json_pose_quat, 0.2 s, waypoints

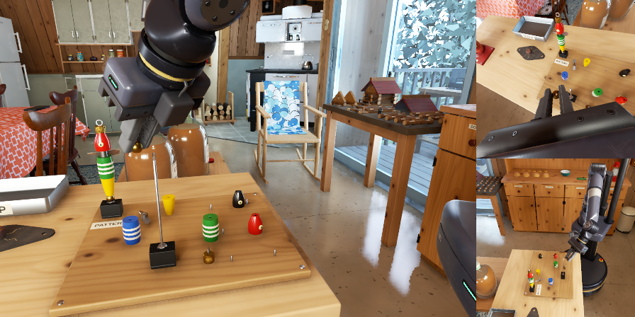R 600 109 217, 59 -27 -76, -41 -91 0, 15. Camera 355 448 320, 27 -91 -31, -96 -29 0
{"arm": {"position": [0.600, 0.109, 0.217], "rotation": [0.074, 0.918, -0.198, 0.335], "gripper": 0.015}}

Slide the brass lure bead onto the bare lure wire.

{"arm": {"position": [0.596, 0.086, 0.216], "rotation": [0.074, 0.918, -0.201, 0.335], "gripper": 0.000}}
